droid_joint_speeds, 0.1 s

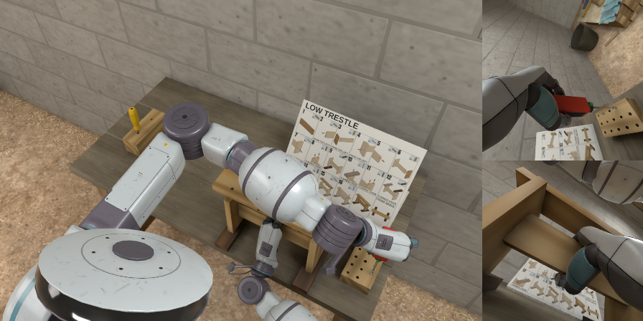R joints 56 34 -72 117 99 71 -83, 660 1 100, 98 5 -19, 19 0 98, 22, tips 23 30 149, 31 80 151, 7 66 151. L joints 125 6 -92 110 43 -65 24, 630 -312 253, 63 6 -78, -16 98 -6, 35, tips 21 -27 153, 30 -83 154, 5 -83 154. Torso joints 409. Base. Camera 7 -301 1222, 53 36 -77, 52 -85 -4

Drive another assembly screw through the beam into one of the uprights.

[0.00, 0.00, 0.00, 0.00, 0.00, 0.00, 0.00, 0.94, 0.000, 0.000, 0.000, 0.000, 0.000, 0.000, 0.000, 0.000, 0.000, 0.00, 0.01, 0.01, 0.01, 0.01, 0.00, 0.00, 0.83, 0.000, 0.000, 0.000, 0.000, 0.000, 0.000, 0.000, 0.000, 0.000, -0.001, 0.000, 0.000, 0.00]
